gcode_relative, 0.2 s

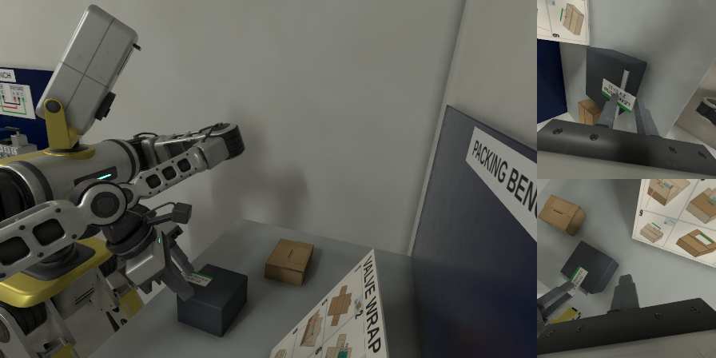R 441 -150 1020, 40 34 -85, 64 -76 0, 0. L 344 -17 942, 62 9 -78, -79 4 -62, 30. Base. Camera 700 -525 1382, -29 90 -33, 94 33 5

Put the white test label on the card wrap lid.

T2 G91 G1 X4.9 Y-0.1 Z4.3
